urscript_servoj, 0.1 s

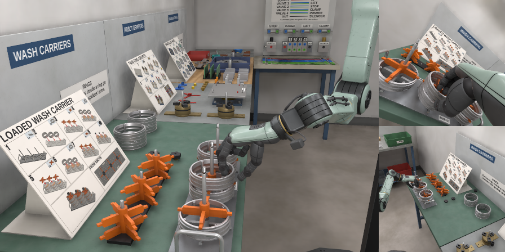R joints -60 5 99 -50 -83 67, 471 346 101, 29 -5 -96, 94 -16 29, 26, tips 20 34 148, 31 78 150, 8 79 150, -13 50 76. Torso joints 777. Base. Camera 449 1183 543, 16 -92 -35, -99 -16 -2
servoj([-1.0498, 0.0863, 1.7259, -0.8747, -1.4421, 1.1672])
rq_move(198)
set_thumb([0.020, 0.034, 0.148])
set_index([0.031, 0.078, 0.150])
set_middle([0.008, 0.079, 0.150])
set_ring([-0.013, 0.050, 0.076])
set_torso([0.777])
set_base([0.000, 0.000, 0.0000])

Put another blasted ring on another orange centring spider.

servoj([-1.0500, 0.0983, 1.7960, -0.8684, -1.4949, 1.1040])
rq_move(185)
set_thumb([0.020, 0.031, 0.148])
set_index([0.030, 0.081, 0.150])
set_middle([0.008, 0.082, 0.149])
set_ring([-0.013, 0.048, 0.079])
